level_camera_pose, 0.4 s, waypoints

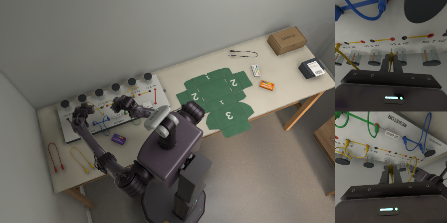R -332 1568 851, -50 77 40, -62 0 -78, 11. L -520 1646 872, -7 77 64, -99 0 -11, 11. Base. Camera 2612, 0 89 45, 100 0 0
R417892463450577540438500422011 L370911468493577564401500489011 B500500500

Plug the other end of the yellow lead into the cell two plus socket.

R417892463450577540438500422000 L370917468492577564401500488000
